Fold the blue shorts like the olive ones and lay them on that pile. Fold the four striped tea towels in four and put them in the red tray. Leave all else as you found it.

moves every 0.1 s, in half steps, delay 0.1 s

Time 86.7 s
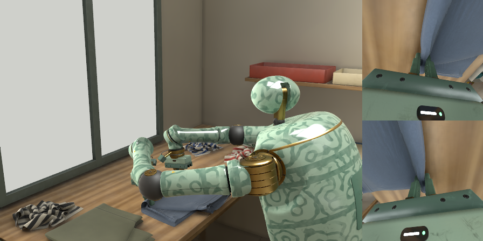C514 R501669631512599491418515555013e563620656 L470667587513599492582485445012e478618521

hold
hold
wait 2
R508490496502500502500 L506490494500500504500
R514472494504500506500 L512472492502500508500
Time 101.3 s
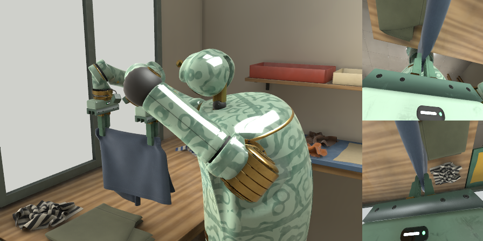C514 R432595576500600501444500417010e476563628 L477594546500600500556500583007e477535473

hold
hold
hold
hold
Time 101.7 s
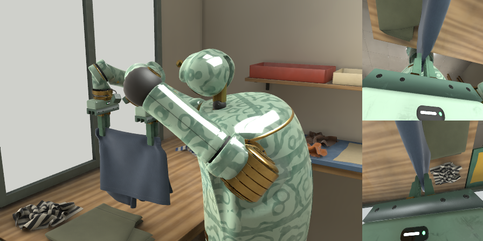C514 R432595576500600501444500417010e476563628 L477594545500600500556500583007e477535473

hold
hold
hold
hold
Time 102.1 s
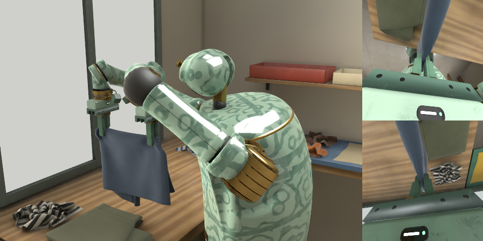C514 R432595576500600501444500417010e476563628 L477594546500600500556500583007e477535473

hold
hold
hold
hold
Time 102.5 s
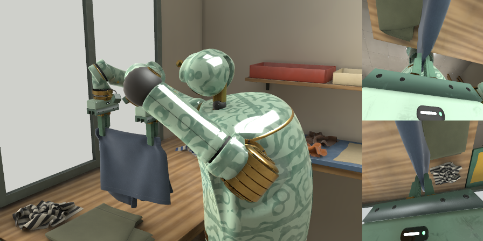C514 R432595576500600501444500417010e476563628 L477594545500600500556500583007e477535473

hold
hold
hold
hold
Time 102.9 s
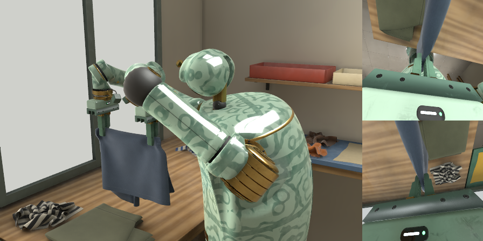C514 R432595576500600501444500417010e476563628 L477594546500600500556500583007e477535473

hold
hold
R492518488502500500500 L494518488502500500500
R483536477502498498500 L485536479504498498500
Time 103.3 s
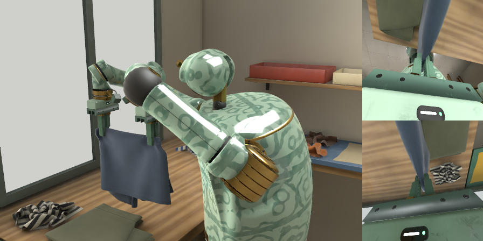C514 R432595576500600501444500417010e476563628 L477594545500600500556500583007e477535473

R477544469504498496500 L479544473
R477542471 L481544473504498498500
R479542473502498498500 L483542475504500498500
R479542473502498498500 L483544473504500498500
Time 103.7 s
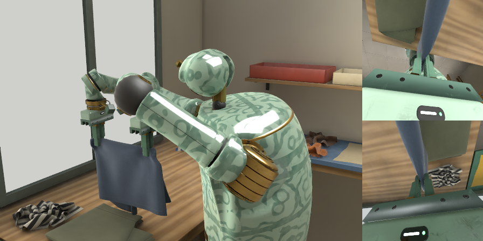C514 R428604570502600503445504417010e470567624 L473602541501600503555497583007e472540467

R479542471504498498500 L483542473504498496500
R479542471504500498500 L483542471504498496500
R481542471506500498500 L483542471504500496500
R483540473 L485542471504500498500
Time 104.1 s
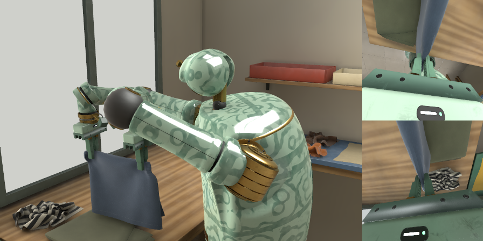C514 R423613564504600505446507416010e463571618 L468612535504600506554493584007e467546460

R483542471504500500500 L485542469506500498500
R481540471506500498500 L485542471506500496500
R481540473506500498500 L485542471504500496500
R481540473504500498500 L483542471504500496500
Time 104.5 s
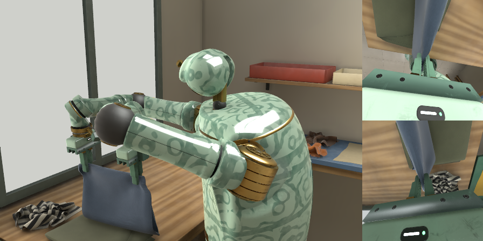C514 R420622558506599509446511417010e458575611 L465621529506599510554489583007e463554452

R483542473504500498500 L483542471504500498500
R481542471506500498500 L483542469504500498500
R481540471506500498500 L485540471506500496500
R481540473 L485542469506500496500
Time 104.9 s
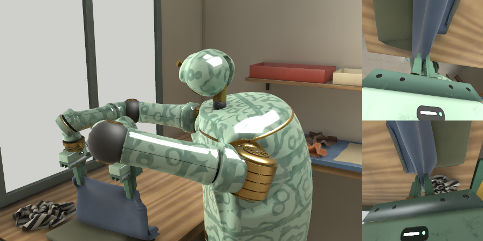C514 R416632552509599513446516417010e453580603 L460630523508599513554485583007e460561445

R479542471506500498495 L481544467506498496500
R477542467508500498500 L479544465506498496500
R475542465508500498500 L479546463506500496500
R477542465506500498500 L479544463506500496500
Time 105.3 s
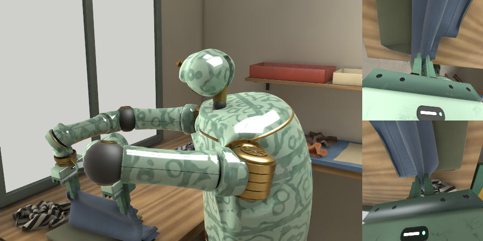C514 R411641545512598517447521418010e449585593 L456639516511598517553480582007e460570436

R477544465506500498500 L479544463506500496500
R475542465506500498500 L479544463506500496500
R475542465506500498500 L479546463506500496500
R477540469506500498500 L481542465506500496500
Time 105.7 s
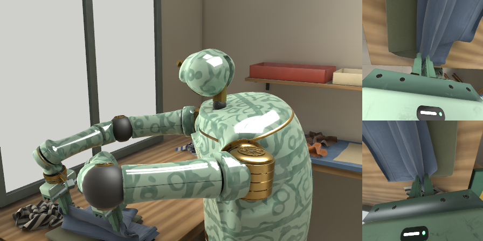C514 R406650538515596522447526419009e447591579 L451649509514597522553474581007e461579428

R485526481 L489526476
R494508494502500502500 L498510490502500498500
hold
hold
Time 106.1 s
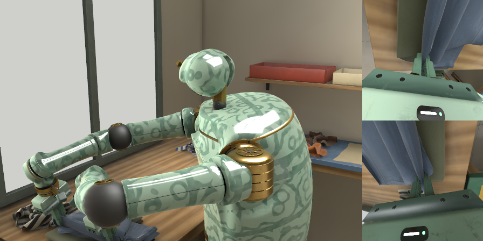C514 R403656533517596524448530420009e447594568 L448654504516595525552470580007e462585423

hold
hold
hold
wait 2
R492498494 L496500490498500500500
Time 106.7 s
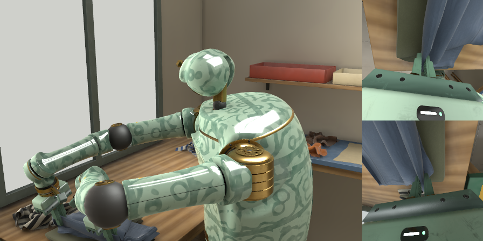C514 R404656533516596524448529420009e447594569 L448655504516595526552470580007e462585423

R485500484498500502500 L489500480496500500500
R483500479 L487500474496500500500
R483500479498500504500 L487502474496500502500
R483498479498500504500 L487500474496500502500
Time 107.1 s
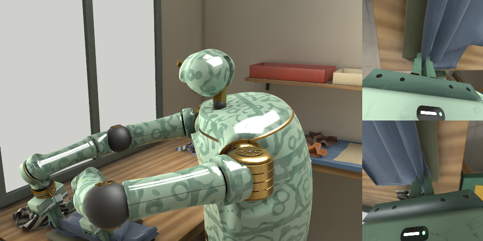C514 R401656529516596524448529420009e447594564 L446655500515596524552471580007e463585422

R483500481 L487502476
R488508488496500504500 L491508484496500500500
R492514494 L496514492494500502500
R496510500496500504500 L500510496
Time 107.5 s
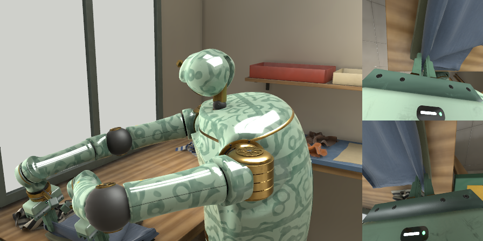C514 R399658525515597522447526419009e448595557 L443656496514597522553474581007e464585420

hold
L502502498
hold
R498502502498500502510 L502502498498500500510
R494500496494500504507 L498502494494500502508
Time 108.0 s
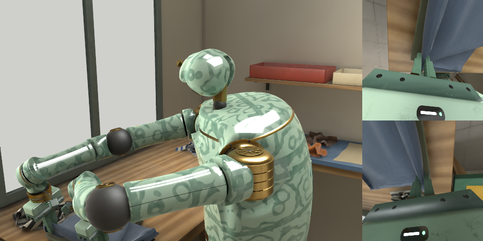C514 R398659525514597521447525419009e448595557 L443657496513597521553475581007e464585420

R492500490490500506519 L494500488490500504515
R492496488488500508500 L492496488488500506500
R494496488488500508516 L492496488488500508515
R492498486488500508500 L492498486488500508500
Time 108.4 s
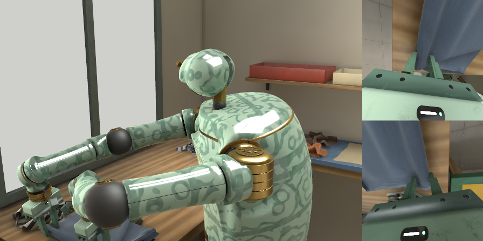C514 R397659524510598515446518418032e447596560 L442657494510598516553481582031e463583421

R492498486488500506500 L492498486488500508500
R491496484488500506500 L491496484488500506500
R489494480488500508500 L489494482488500506500
R489492480488500508500 L489492480488500508500
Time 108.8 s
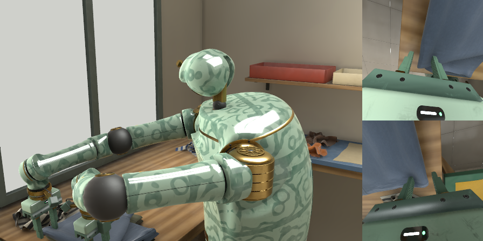C514 R395658521505600507445509417046e447596563 L440657491505600507554491584046e462580423

R489488482488500506503 L489488482488500508503
R496468494 L496466494
R502442506498500502503 L502444506498500500504
R506428514 L504430512
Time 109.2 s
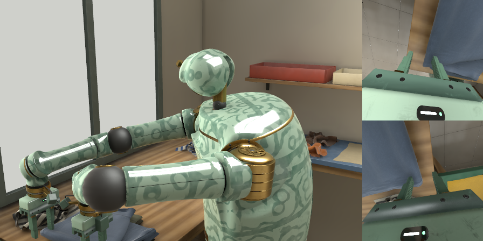C514 R393655517500600500445500416049e447595565 L438654488500600500554500584049e462576424

R506428514500500500503 L504428514500500500503
R506428514 L504428514
R506432512 L506432512
R504458508 L504458508
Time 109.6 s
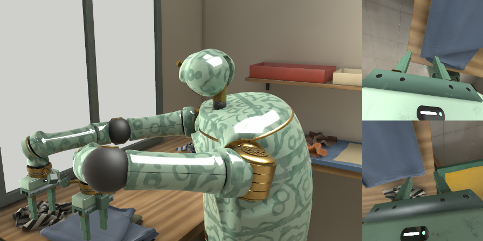C514 R394640520500600500445500416055e446588571 L439639491500600500554500584055e463566425

R502484504
L500500500
hold
hold
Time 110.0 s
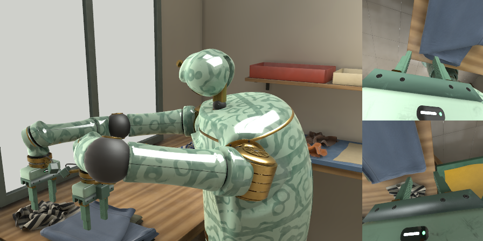C514 R394635521500600500445500416055e446585572 L439633492500600500554500584055e464563425

B502499497
B507497492
B511494486
B514492482
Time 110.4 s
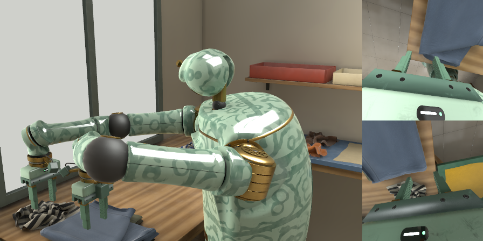C514 R393635523500600500444500417055e445585573 L438633493500600500555500583055e462563426

B515492481
B514493482
B511494485
B507496490
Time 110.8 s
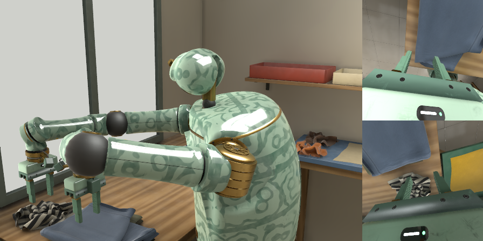C514 R388635535500600500440500420055e442585582 L431633502500600500560500580055e451563434

B503498496
hold
hold
hold
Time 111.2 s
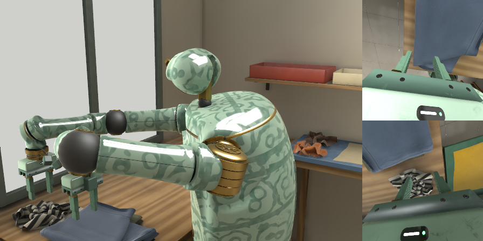C514 R386635538500600500439500421055e441585585 L429633505500600500561500579055e448563437

hold
R491510534504498504497 L494496510500496500496
R482520571506496510500 L489494520500494500492
R477526589506494512496 L485494529500492500500
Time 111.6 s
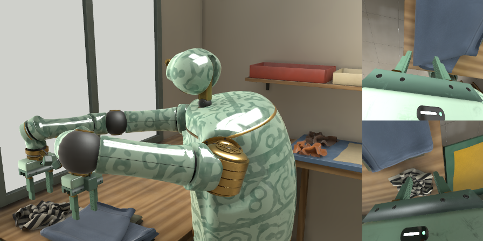C514 R385636541499600501439500421052e442586586 L428633506500600500560500580051e448563438

R477524589508494512492 L485494527500492500497
R477524585508494512500 L487494524500492500500
R477524583508494512497 L487494524500492502496
R477524585508494510500 L485494525500492502500
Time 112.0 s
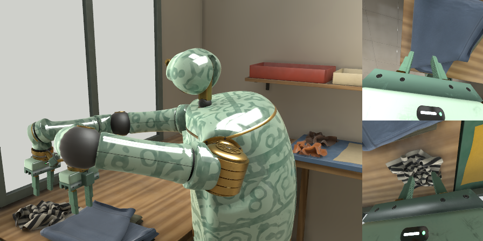C514 R381641559490599507442500418044e445590597 L425632512500600500555500583044e447562444

R477522587508494510496 L485494525500492500496
R477524587508494512500 L485494525500492500500
R477524585508494512496 L485494527500492500497
R479524583508494512500 L487494526500492500500
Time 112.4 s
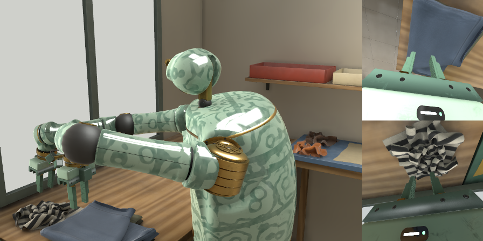C514 R376647578483598512446501416037e448594606 L422631517500600500550500586036e446562450

R479522579508494512500 L489494522500494500500
R488514550 L492496514500496502500
R497502518
L500498498
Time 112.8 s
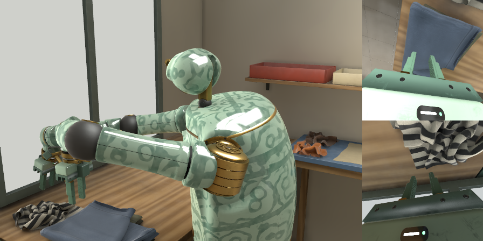C514 R372651593476596516449502414033e452597612 L419630522500600500546500589033e446562456

hold
hold
hold
R496522508498500502497
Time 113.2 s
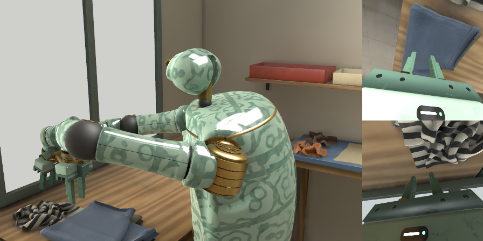C514 R372651593476596516449502414033e452597612 L419630522500600500546500589033e446562455

R491546520496500504495
R489560526496498504500
R489556524496498504500
R494540514e502510496
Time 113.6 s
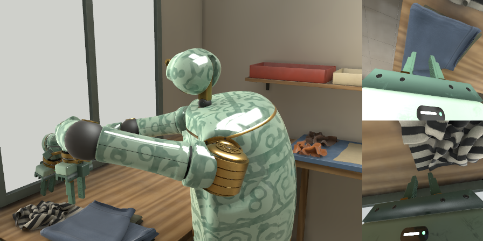C514 R370661597474596514450499413028e453600611 L419630522500600500546500589033e446562455

R500526506
R500518500
R502520500
R500520500
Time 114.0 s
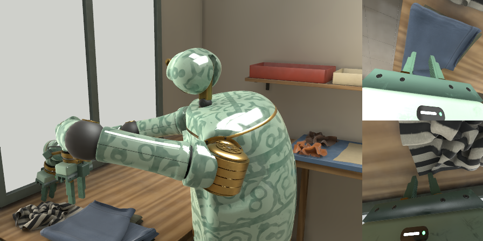C514 R369667598473595513450498413028e453603610 L419630522500600500546500589033e446562455

R500518500
R502510498
R502504500
hold
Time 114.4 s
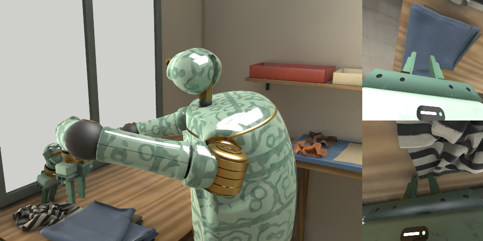C514 R369670598473595513450497413028e453604609 L419630522500600500546500589033e446562455

R502504500
R502504500500500498496
hold
hold
R502504500500500500497
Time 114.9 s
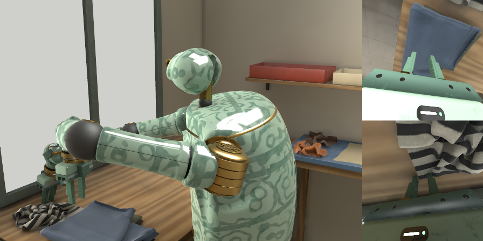C514 R369670598473596512450497413024e453604609 L419630522500600500546500589033e446562455

R502504500500500500494
hold
hold
hold
R502504500502500500495
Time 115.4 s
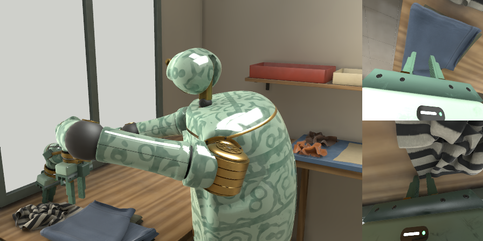C514 R369670598473595512450497413019e453604609 L419630522500600500546500589033e446562455

hold
hold
hold
R500504500500500498494
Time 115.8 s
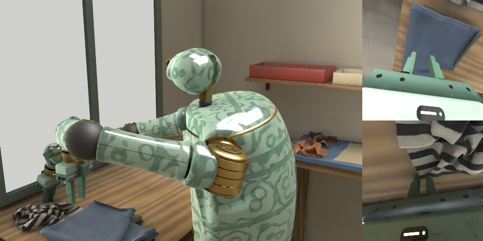C514 R369670598472595513450497413016e453604609 L419630522500600500546500589033e446562455

hold
hold
hold
R502504498500500500497
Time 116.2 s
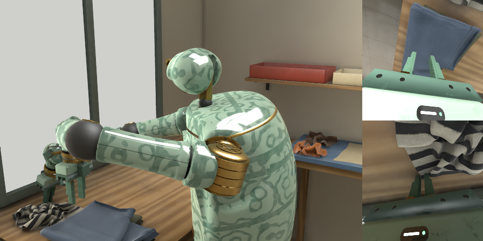C514 R369670598473595513450497413011e453604609 L419630522500600500546500589033e446562455

R500504498500500500497
hold
hold
hold
